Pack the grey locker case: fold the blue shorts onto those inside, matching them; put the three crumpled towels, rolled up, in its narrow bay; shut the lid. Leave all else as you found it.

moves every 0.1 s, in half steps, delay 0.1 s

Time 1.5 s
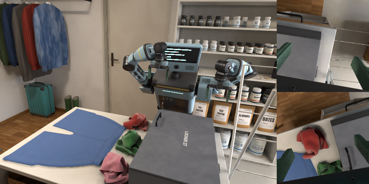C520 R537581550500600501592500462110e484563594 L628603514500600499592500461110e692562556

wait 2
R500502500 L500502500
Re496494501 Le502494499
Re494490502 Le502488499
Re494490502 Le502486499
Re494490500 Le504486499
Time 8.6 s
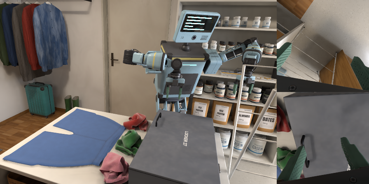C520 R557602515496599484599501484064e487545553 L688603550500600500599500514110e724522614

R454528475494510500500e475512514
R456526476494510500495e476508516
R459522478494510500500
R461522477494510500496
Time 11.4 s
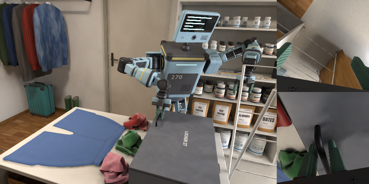C520 R537631500492596475595500468020e478559556 L688603550500600500599500514110e723522614

hold
R500500500500500500495
hold
R500500500500500500497
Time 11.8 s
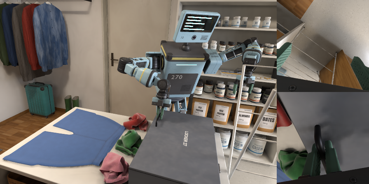C520 R537631500492596475595500468010e478559556 L688603550500600500599500514110e723522614

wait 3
R500498500
R500492500502500499500
R500488500e502488499
R500486500
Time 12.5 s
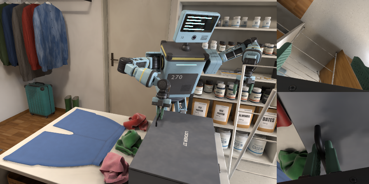C520 R537630500492597476595500468010e478559556 L688603550500600500599500514110e724522614

R500486500
R499486498
R499486498
R499486498
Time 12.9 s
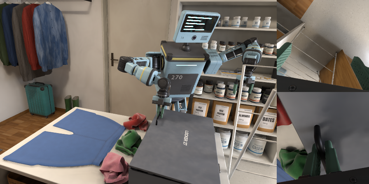C520 R537628500492597476595500468010e479557556 L688603550500600500599500514110e724523614

R499488498
hold
hold
hold
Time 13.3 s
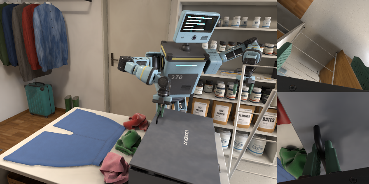C520 R538626500492597476595500468010e479557556 L688603550500600500599500514110e724523614

R497486499
R497474499498498501500
R499466498
R501462497
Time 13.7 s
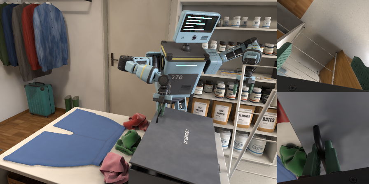C520 R538623500491597475595500468010e479556556 L688603550500600500599500514110e724523614

R501456497499500498500
R503452497
R503450497
R505450496
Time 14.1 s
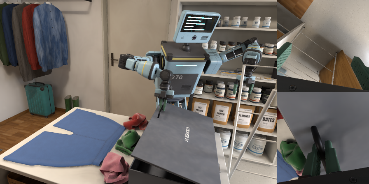C520 R540615499492597475595500468010e480553556 L688603550500600500599500514110e724523614

R505452496
R507452496e508476499
R509450495e512472498
R511450494
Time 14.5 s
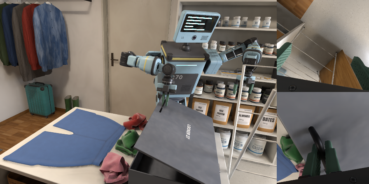C520 R543605498492597475595500468010e482549555 L688603550500600500599500514110e724522614

R513452494
R513452494
R513454494
R513456494
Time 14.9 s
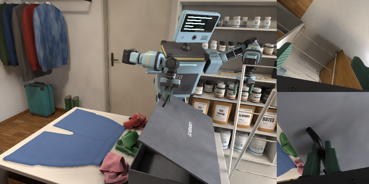C520 R547596497492597476595500468010e486545554 L688603550500600500599500514110e723522614

R511460494
R510464492
R506470494
R503476495
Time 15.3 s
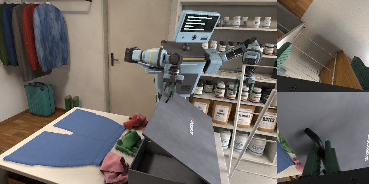C520 R551590496492597476595500469010e490542552 L688603550500600500599500514110e723522614

hold
hold
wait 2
L504500499497500499500
L511502496495502497500
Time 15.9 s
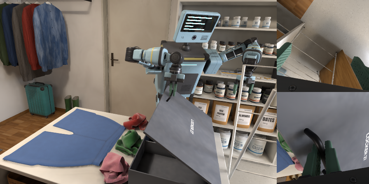C520 R552589495492597476595500469010e491541552 L688603550500600500599500514110e723522614

L519502494491502499500
L527502491487502498500e509506522
L534504489484504495500e511504528
L542504486481506494500e514510531
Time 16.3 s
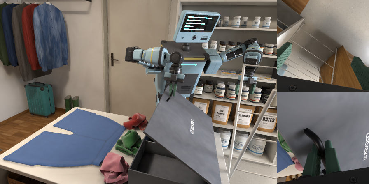C520 R552589495492597476595500469010e491541552 L692604549501600493599500512110e725524617

L546504485479508492500e519516538
L548506484474510492500e520522542
L548506484472512490500e518524542
L547508483472514490500e519528546
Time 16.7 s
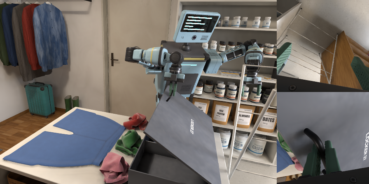C520 R552589495492597476595500469010e491541552 L702605545505597477600496507110e729527625

L542508480469516489500e521538546
L534508481467520490500e521544546
L522506478467522490500e520546542
L513504477467524488500e519552538
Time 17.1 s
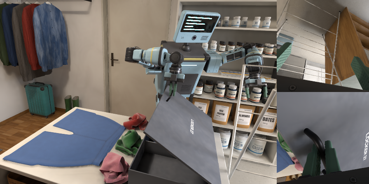C520 R552589495493597476595500469010e491541552 L711607541507589454599489495110e734535635

L502502474464526487500
L493496471462526487500
L481490468462526487500e511560520
L474482464462524487500e511564513
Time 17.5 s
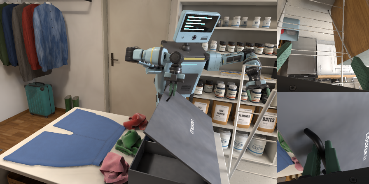C520 R552589495493597476595500469010e491541552 L712607535503572431595477480110e737547643

L465476463462522487500e508560504
L459470465463522489500e504558501
L453466467463522489500
L450454464463522489500
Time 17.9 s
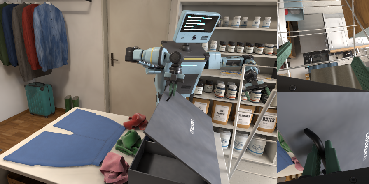C520 R552589495493597476595500469010e491541552 L705603528494550414588462472110e739561644

L444460470465522490500
L436454473465522488500e501540477
L429452477465524488500
L417442479462528487500
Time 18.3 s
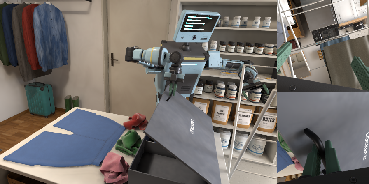C520 R552589495493597476595499469010e491541552 L694595521483528406580449470110e739571641

L420452486468526487500e494530464
L424460493471524488500e495520466
L425460497473524488500e495516466
L427466501477522487500e495516466
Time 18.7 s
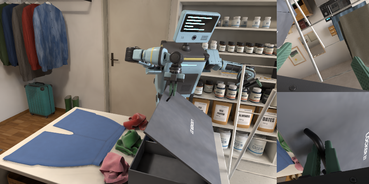C520 R552589495492597476595500469010e491541552 L676583518465506406569434470110e739577633

L430468504477520487500e495512466
L435472507479520488500e494508468
L442476509482518489500e495506472
L448480509484516490500e496502476
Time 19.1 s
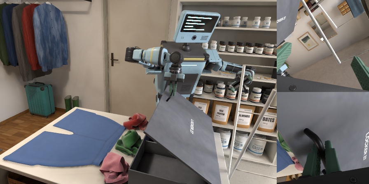C520 R552589495492597476595500469010e491541552 L661577519451495413557423473110e737580626

L457486510487514492500
L465486507489510493500
L473492507494508494500
L480494504494506496500
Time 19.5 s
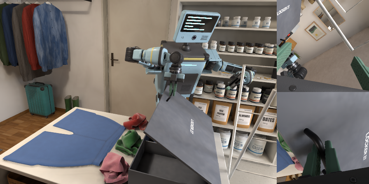C520 R552589495492597476595500469010e491541552 L651574520442489419549416476110e736581621

L490496503
hold
hold
hold
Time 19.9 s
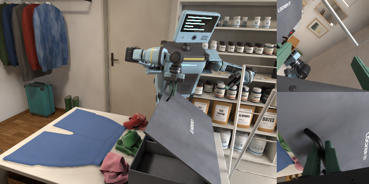C520 R552589495492597476595500469010e491541552 L649573521440488421547415476110e736581620

L480508504500500500497e499496490
L463514510500498500494e495500478
L456516512
L455518511500498500496
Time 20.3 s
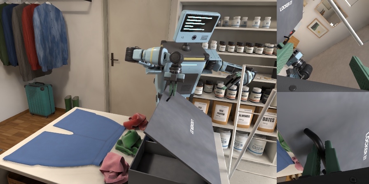C520 R552589495492597476595500469010e491541552 L644575523440488421547415477104e735581618

L453516511499498498500
L451518512499498498496
L449518512500498500500
L447520513500498500496
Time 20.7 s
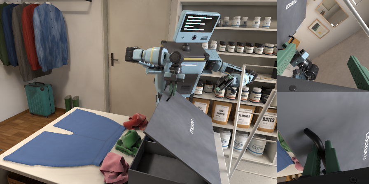C520 R552589495492597476595500469010e491541552 L634578525441488420547415478096e732585611

L444520516500498500500
L444522514500498500495
L442522515500498500500e466530454
L440522516500498500496
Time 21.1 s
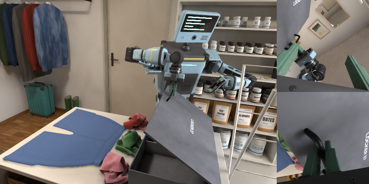C520 R552589495492597476595500469010e491541552 L622583528443488419548415479087e726592602

L438522516500498500500
L440522516500498500495
L440522516499498498500
L440522516499498498496
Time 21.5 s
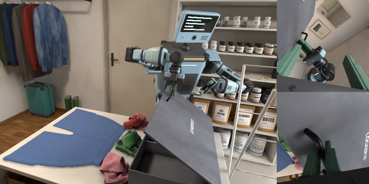C520 R552589495492597476595500469010e491541552 L609588532444487418549415480078e717601593

L440522516500498500500e444536470
L442522515500498500496e443534473
L446520516500498500500e444534478
L448520515500498500497e446534482
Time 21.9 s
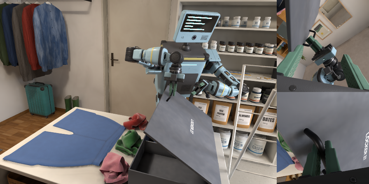C520 R552589495492597476595500469010e491541552 L597592535445487417549415481070e704609586

L449518512500498500500e446530484
L449518512500498500496e446530488
L454518513e449526493
L454516513500498500497e452524495
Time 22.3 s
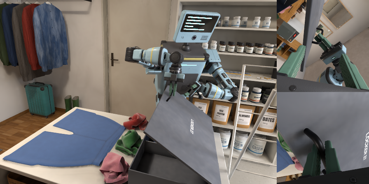C520 R552589495492597476595500469010e491541552 L586596538447487416550415482063e692616583

L456516512e452522495
L459516511e457520497
L475510506e474512498
L490502503e491504499
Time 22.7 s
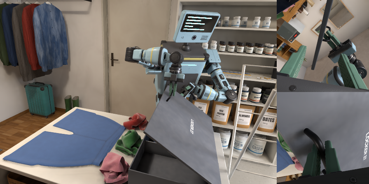C520 R552589495492597476595500469010e491541552 L577600540448487416550415482060e682621582

hold
hold
L492498490498498501497
L485496480498498501496
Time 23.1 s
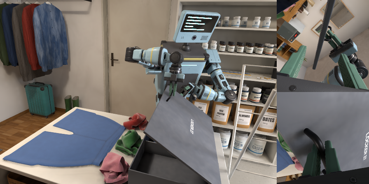C520 R552589495492597476595500469010e491541552 L577600540448487416550415483059e681622582

L481494475500500500497
L481494473
L479494469500500500497
L479492469e479486482
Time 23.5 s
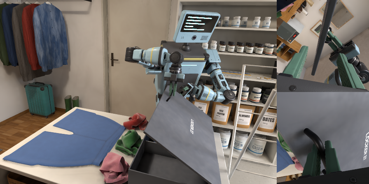C520 R552589495492597476595500469010e491541552 L573598534448486415550415483051e677621579

L480492471500498500497e479484482
L481494473
L483496474500500500497
L484496478
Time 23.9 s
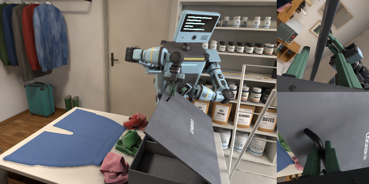C520 R552589495492597476595500469010e491541552 L569597527449486415551415484045e673618576

L489496487500500500497
hold
L498500501499500498497
hold
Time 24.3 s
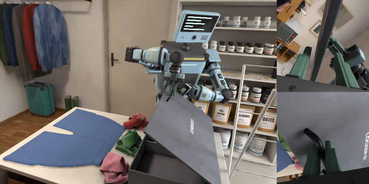C520 R552589495492597476595500469010e491541552 L567597525449486415551415484039e671617575

L498500501500500500497
hold
L498500501500500500497
hold
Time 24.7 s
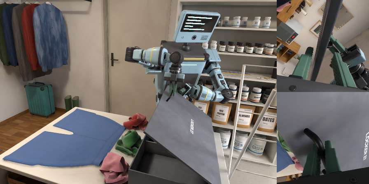C520 R552589495492597476595500469010e491541552 L567597525449486415550415484033e671617574

L500500500500500500497
hold
L498500501500500500497
hold
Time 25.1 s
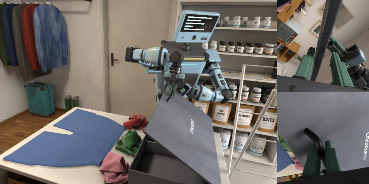C520 R552589495492597476595500469010e491541552 L567597525449486415550415484027e671617574

L499500503500500500497
hold
L500500500500500500497
hold
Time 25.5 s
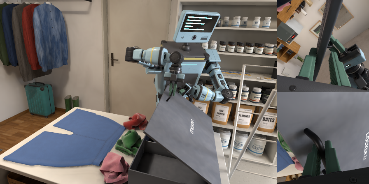C520 R552589495492597476595500469010e491541552 L567597525449486415550415484021e671617575

L500498500500498500497
hold
L500496500500500500497
hold
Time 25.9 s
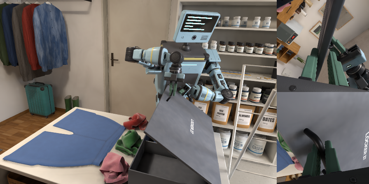C520 R552588495493597475595499469010e491541552 L567597525449486415550415484016e671618575

L500496500498500501497
hold
hold
R498500501500500500500
hold
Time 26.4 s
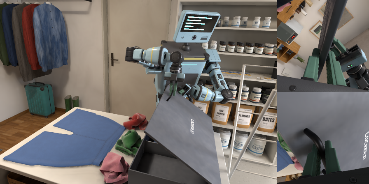C520 R552588495493597475595499469010e491541552 L567597525449486415551415484014e671618575

hold
hold
R500500500
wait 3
R498500501500500500507
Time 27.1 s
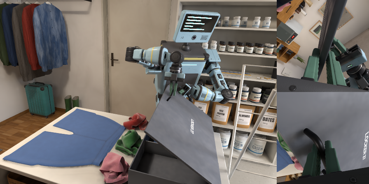C520 R552588495492597475595500469010e491540551 L567597525449486415551415484014e671618575

hold
hold
hold
R497480503500502500500
R494460506500502500506
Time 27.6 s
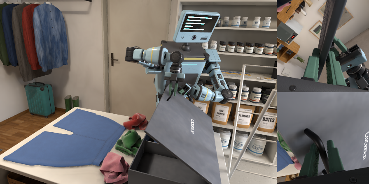C520 R552588495493597475595499469017e491541551 L567597525449486415551415484014e671618575

R496452508
R497454505500500500511
R489456506
R477456507500500500513
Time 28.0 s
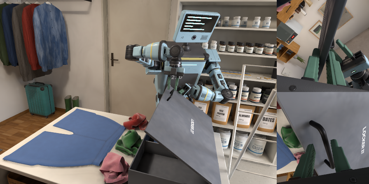C520 R551579497492597475595499468034e491537553 L567597525449486415551415484014e671618575

R465456509
R456460512501500502512
R454468515501498502500
R454474515500496500512
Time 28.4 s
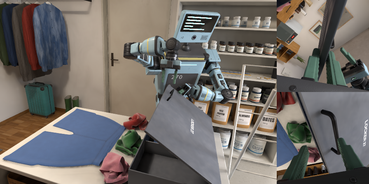C520 R544570499492597476595500469059e487535556 L567597525449486415551415484014e671618575

R453476517500494500500e467496528
R451478518500494500511e466496530
R451480518498494501500
R449484519501494502510
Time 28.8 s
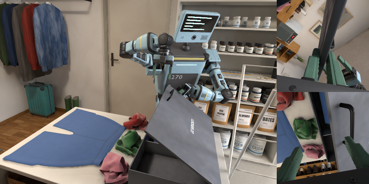C520 R534564502493597475596500472083e479534563 L567597525449486415551415484014e671618575

R449486519501494502500
R451488518500496500509
R452492520500496500500
R454494519500496500508
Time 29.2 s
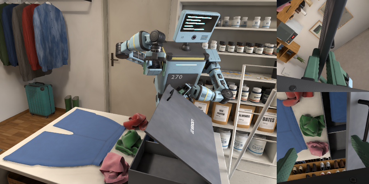C520 R523561506494596474597500476102e472537569 L567597525449486415551415484014e671617575

R454494519500496500500
R458496518501496502500
R474498511
hold
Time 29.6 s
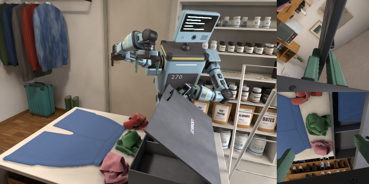C520 R513560511495596474598500480110e466540575 L567597525449486415551415484014e671617575

R500500500 L502498499
hold
hold
L508490498501500504500
L513482496504500507500
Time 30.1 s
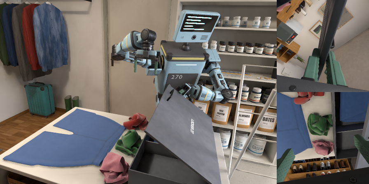C520 R512560511494596474598500480110e465540575 L567597525449486415551415484014e671617575

L519472494506500511500
L525464492505500515500
L529458491504500520500
L532456489505500522500
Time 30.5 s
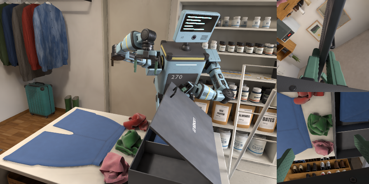C520 R512560511494597474598500480110e465540575 L571591524451485414557420481014e673617575

L534458489507500521500e518494498
L536460488507500521500e520492498
L538460488505500522500e520496502
L540460487506500523500e521496506
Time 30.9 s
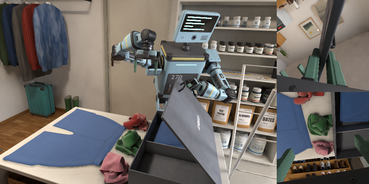C520 R512560511494597474598500480110e465541575 L578583521453482414569431477014e677616575

L541464489507500523500
L542466488507500521500
L544470486507500521500
L546472485507500523500
